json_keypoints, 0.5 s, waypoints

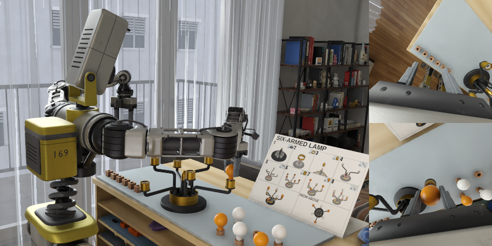R 523 -211 170, -1 2 -100, -14 -99 -2, 43. L 391 349 268, 0 1 -100, 43 -90 0, 60. Base. Camera -500 -1215 613, 61 77 -18, 79 -62 3
{"right": {"points": [523.4, -212.9, 290.1, 527.2, -179.5, 170.7, 518.3, -242.3, 169.7]}, "left": {"points": [390.7, 348.6, 387.9, 408.2, 313.1, 267.7, 373.6, 385.4, 268.0]}, "base": [0.0, 0.0, 0.000]}

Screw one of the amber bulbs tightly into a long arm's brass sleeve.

{"right": {"points": [523.9, -212.4, 290.0, 550.9, -199.6, 169.8, 494.2, -222.4, 170.2]}, "left": {"points": [390.7, 348.8, 387.5, 408.1, 313.3, 267.3, 373.4, 385.6, 267.7]}, "base": [-0.1, 0.0, 0.000]}
